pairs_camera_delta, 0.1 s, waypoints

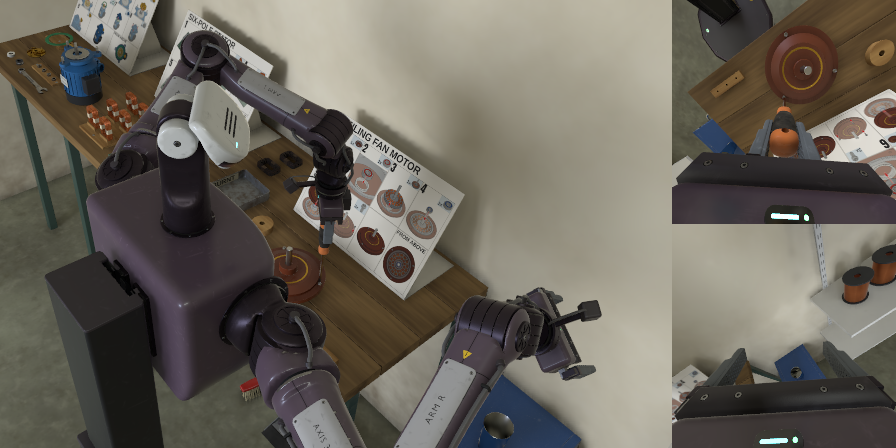R 374 176 1109, 63 16 76, 29 86 -41, 110. L -20 19 1556, -7 74 67, -10 -68 73, 31. Base. Camera 1266, 9 -74 -67

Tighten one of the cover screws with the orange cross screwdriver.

R: position x=+0 y=+0 z=+0 rotation rx=+0.0 ry=+0.1 rz=-0.1 | L: position x=+0 y=+1 z=+3 rotation rx=+1.4 ry=-11.7 rz=-10.4 grip=-10 | base forward=+0 left=-1 turn_left=+0.0
